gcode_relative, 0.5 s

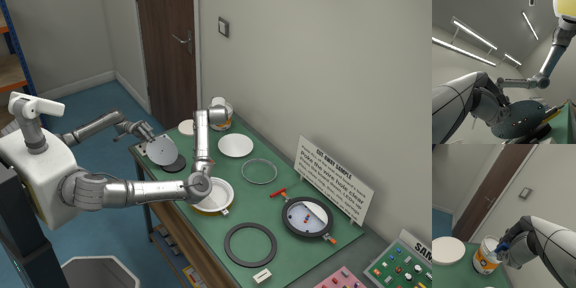R 845 -103 204, 34 31 -89, 68 57 46, 3, tips 17 41 134, 26 59 135, 7 60 134, -11 46 60. L 582 71 99, 8 -95 -29, -3 29 -96, 0, tips 17 -40 133, 26 -52 135, 7 -52 134, -11 -47 60. Base. Camera -311 -1176 1402, 55 51 -66, 68 -73 0

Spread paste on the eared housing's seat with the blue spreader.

T1 G91 G1 X-121.3 Y-81.8 Z-27.1 A-0.7 B0.8 C13.7 S0.0
T2 G91 G1 X-0.1 Y-0.4 Z0.1
